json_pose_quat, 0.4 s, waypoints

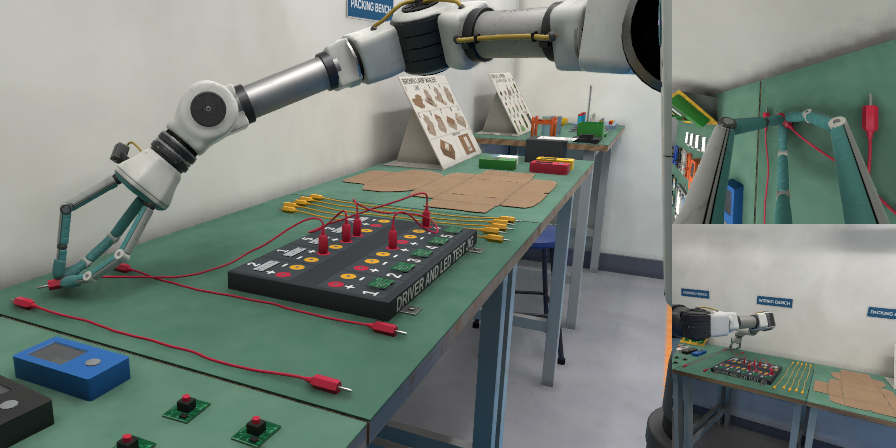R 768 51 826, 44 54 -72, -45 -56 -69, 6, tips 0 -7 197, 10 3 199, -11 4 198. Base. Camera 96 605 1102, 43 -87 -25, -90 -44 1
{"arm": {"position": [0.768, 0.051, 0.826], "rotation": [0.353, -0.875, 0.307, -0.125], "gripper": 0.006, "thumb": [0.000, -0.007, 0.197], "index": [0.010, 0.003, 0.199], "middle": [-0.011, 0.004, 0.198]}, "base": [0.000, 0.000, 0.000]}

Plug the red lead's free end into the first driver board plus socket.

{"arm": {"position": [0.768, 0.051, 0.846], "rotation": [0.355, -0.875, 0.305, -0.124], "gripper": 0.000, "thumb": [0.000, 0.000, 0.195], "index": [-0.004, -0.003, 0.194], "middle": [0.002, -0.001, 0.194]}, "base": [0.000, 0.001, 0.000]}
